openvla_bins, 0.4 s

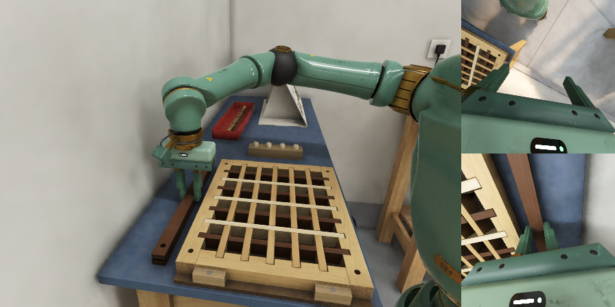R -89 89 625, 0 91 42, -99 -7 16, 23. L 263 58 209, 0 91 42, 18 41 -89, 110. Base. Camera 361, 0 -91 -42

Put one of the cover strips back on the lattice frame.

155 105 106 128 128 128 0 128 128 128 128 128 128 255 128 128 128
